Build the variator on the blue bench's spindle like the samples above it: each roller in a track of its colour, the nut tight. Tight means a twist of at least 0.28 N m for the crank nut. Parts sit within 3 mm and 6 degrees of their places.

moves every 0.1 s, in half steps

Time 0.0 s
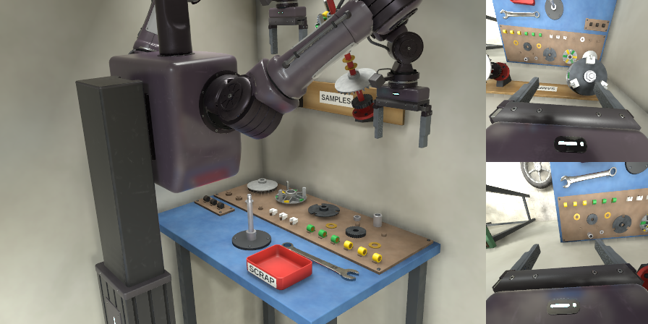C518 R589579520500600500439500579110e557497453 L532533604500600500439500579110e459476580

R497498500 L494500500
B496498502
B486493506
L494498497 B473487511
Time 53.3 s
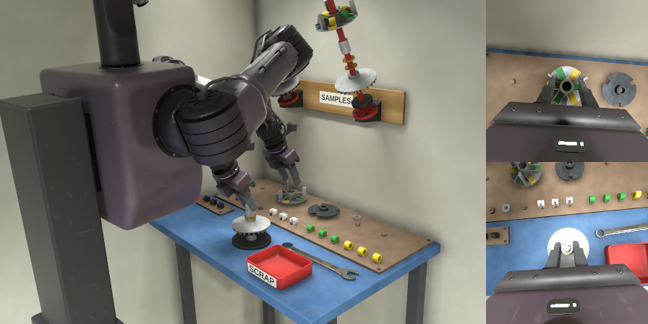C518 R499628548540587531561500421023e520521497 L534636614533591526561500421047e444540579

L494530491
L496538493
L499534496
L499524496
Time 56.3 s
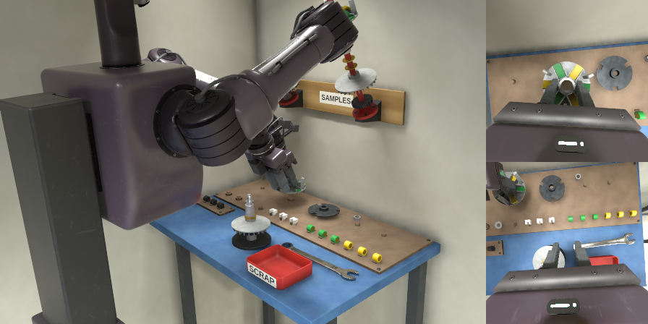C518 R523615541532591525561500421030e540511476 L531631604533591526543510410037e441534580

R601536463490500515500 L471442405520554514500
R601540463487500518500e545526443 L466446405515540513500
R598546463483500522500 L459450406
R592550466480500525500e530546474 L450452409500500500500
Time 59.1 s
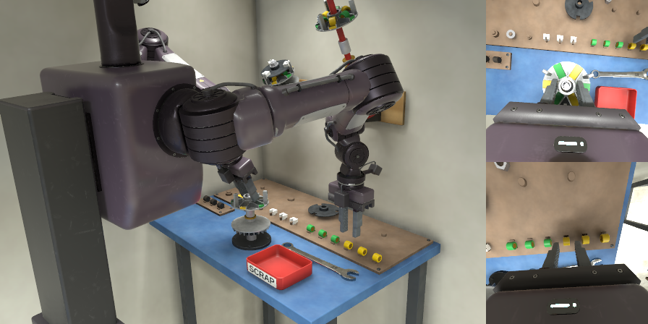C518 R562641527500600500561500421030e555534462 L499622548533591526561500421037e436522580

L497540500
L497518500e509510497
hold
L497498497
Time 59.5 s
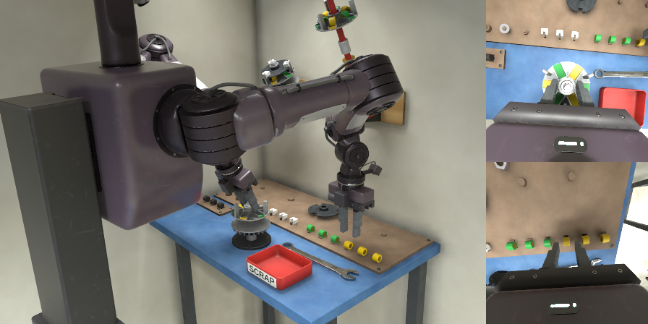C518 R562641527500600500561500421030e555534462 L499628548533591526561500421037e438525580

hold
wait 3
L497498500
hold
hold
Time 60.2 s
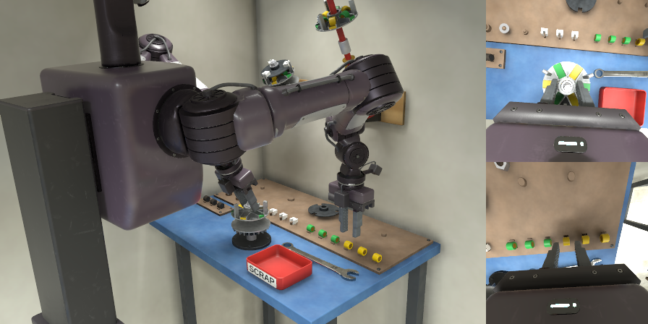C518 R562641527500600500561500421030e555534462 L499628548533591526561500421037e438525580

R497510497 L497500500500500500510
R497524497 L497500500500500500508
R497528497
R497524497
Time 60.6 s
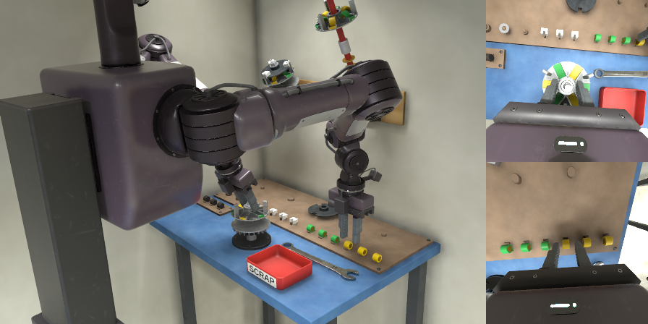C518 R562646527500600500561500421030e555536463 L499628548533591526561500421039e437525580

R497518500
R497512500
hold
hold
R497498497500500500470
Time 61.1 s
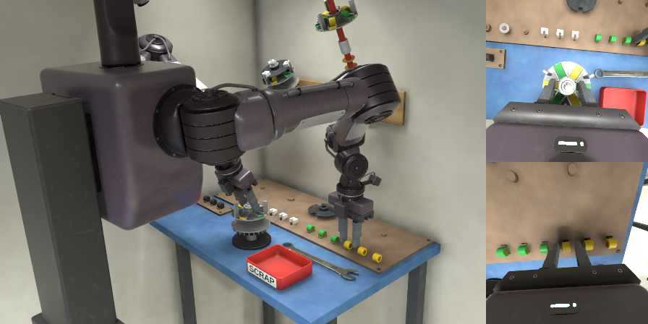C518 R562648527500600500561500421030e555538464 L499628548533591526561500421045e437525580

hold
hold
hold
hold
hold
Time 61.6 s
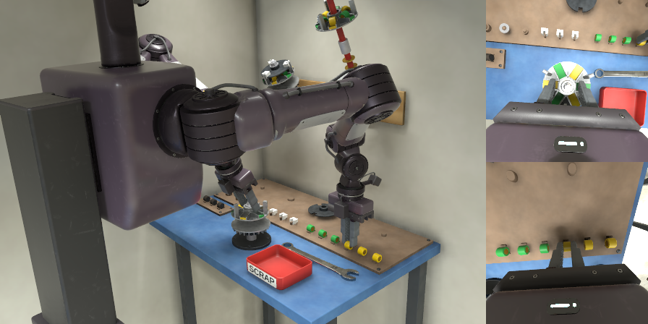C518 R562648527500600500561500421014e555538464 L499628549533591526561500421045e437525580

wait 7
R497498500
hold
hold
hold
R499486499 L497488497
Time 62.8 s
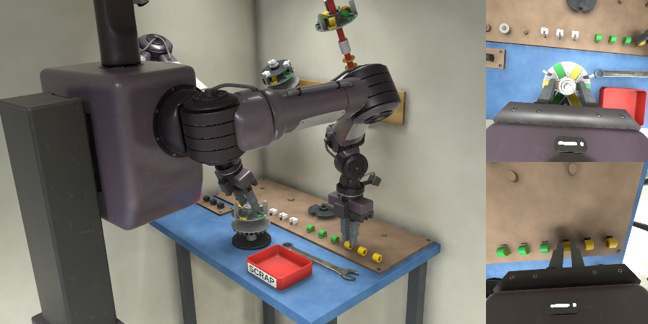C518 R562648527500600500561500421014e554538464 L499628549533591526561500421045e437525580

R499476499 L499472499
R497480497 L501444504
L505426514500502503489
L523448544498506507500
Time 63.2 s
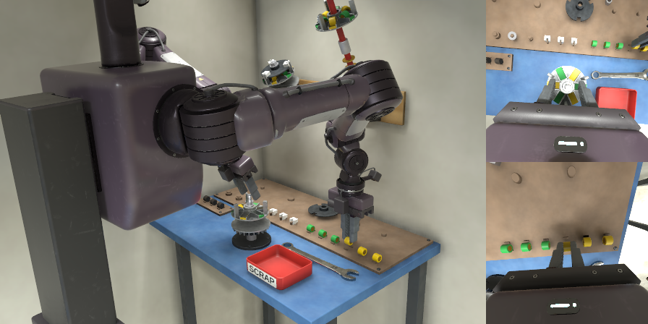C518 R562645527500600500561500421014e555537463 L500618550533591526561501421045e433519580

R496492501500502500500 L540482575497510511500e476494507
R479460510500506500500 L548504593496514516500e493504504
R456428518500512500500 L551510598494514514500e507512502
R430420526500518500500 L548514598494514514500e523516497
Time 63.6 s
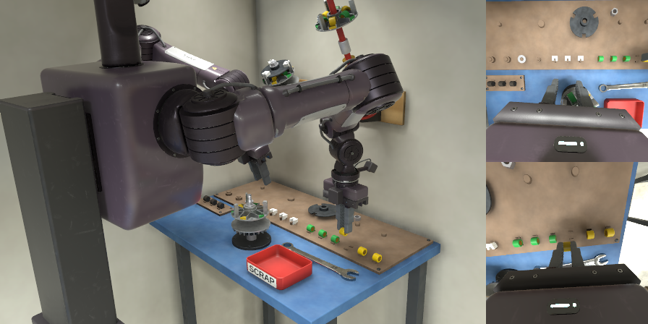C518 R557637529500600500557500418014e554533462 L511617569525595520553504415034e431520581

R409430533500522500500 L543516595496512513500e534518492
R399434537500526500500 L534520598496508510500e537522492
R398436538499526501500 L523526604496502507500
R395440541499528501500e461468555 L506532606494492503500
